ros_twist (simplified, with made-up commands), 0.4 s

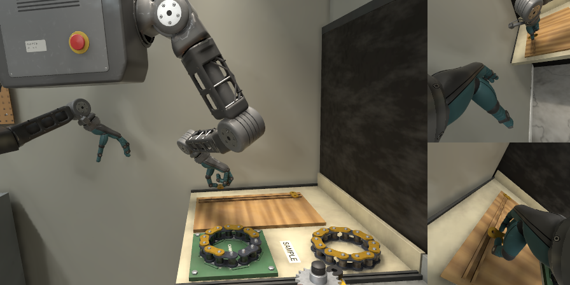R 374 -296 68, 0 -1 -100, 17 -98 1, 8, tips 17 31 106, 18 64 108, 6 44 66, -10 41 58. L 353 121 209, -1 -1 -100, -71 71 0, 96, tips 15 12 123, 21 -106 124, 4 -106 125, -13 -107 122. Base. Camera -713 -439 456, 97 14 -18, 14 -99 -5

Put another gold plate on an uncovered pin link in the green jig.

right_twist: {linear: {x: -0.206, y: -0.049, z: 0.022}, angular: {x: 0.02, y: 0.00, z: 0.90}}
right_gripper: {position: 0.000}
right_thumb: {thumb_x: 0.002, thumb_y: 0.003, thumb_z: 0.000}
right_index: {index_x: 0.002, index_y: -0.004, index_z: 0.000}
right_middle: {middle_x: 0.000, middle_y: 0.003, middle_z: -0.008}
right_ring: {ring_x: -0.003, ring_y: 0.004, ring_z: -0.006}
left_twist: {linear: {x: 0.000, y: 0.000, z: 0.000}, angular: {x: 0.00, y: 0.00, z: 0.00}}
left_gripper: {position: 0.096}
left_thumb: {thumb_x: 0.000, thumb_y: 0.000, thumb_z: 0.000}
left_index: {index_x: 0.000, index_y: 0.000, index_z: 0.000}
left_middle: {middle_x: 0.000, middle_y: 0.000, middle_z: 0.000}
left_ring: {ring_x: 0.000, ring_y: 0.000, ring_z: 0.000}
cmd_vel: {linear: {x: 0.000, y: 0.000}, angular: {z: 0.000}}
